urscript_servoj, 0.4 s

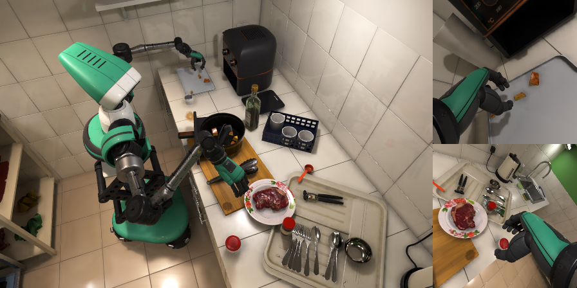R joints 122 93 -79 108 63 -109 58, 391 -532 263, -1 0 -100, 55 -84 0, 54, tips 15 12 124, 21 81 126, 4 81 126, -12 82 122, -27 84 109. L joints 110 76 -104 85 84 -53 15, 577 471 68, -1 0 -100, -100 -6 1, 31, tips 14 -24 125, 24 -70 126, 7 -70 125, -10 -40 66, -22 -39 60. Torso joints 241. Base. Camera 170 -998 1123, 20 60 -77, 93 -36 -4
servoj([2.1368, 1.6164, -1.3864, 1.8921, 1.1080, -1.9071, 1.0160]) # right
rq_move(111) # right
set_thumb([0.015, 0.012, 0.124]) # right
set_index([0.021, 0.081, 0.126]) # right
set_middle([0.004, 0.081, 0.126]) # right
set_ring([-0.012, 0.082, 0.122]) # right
set_little([-0.027, 0.084, 0.109]) # right
servoj([1.9166, 1.3274, -1.8179, 1.4803, 1.4701, -0.9194, 0.2610]) # left
rq_move(172) # left
set_thumb([0.014, -0.024, 0.125]) # left
set_index([0.024, -0.070, 0.126]) # left
set_middle([0.007, -0.070, 0.125]) # left
set_ring([-0.010, -0.040, 0.066]) # left
set_little([-0.022, -0.039, 0.060]) # left
set_torso([0.241])
set_base([0.000, 0.000, 0.0000])

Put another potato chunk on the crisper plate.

servoj([1.8231, 1.3149, -1.8301, 1.4680, 1.5102, -0.8105, 0.1865]) # left
rq_move(170) # left
set_thumb([0.015, -0.023, 0.125]) # left
set_index([0.024, -0.071, 0.125]) # left
set_middle([0.006, -0.070, 0.125]) # left
set_little([-0.021, -0.039, 0.059]) # left
